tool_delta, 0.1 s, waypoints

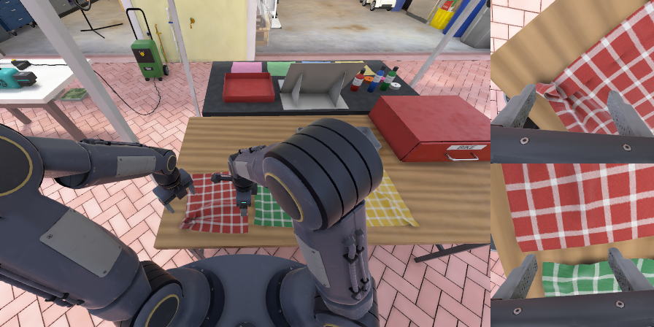R -5 613 305, 0 100 -1, -1 1 100, 84. L -227 592 301, 0 100 0, 64 0 77, 84. Base. Head 0 52. Camera 693, 0 78 62, 100 0 0

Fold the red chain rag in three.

R502515499500501500504 L503507500500500483503 B500500500 E502499
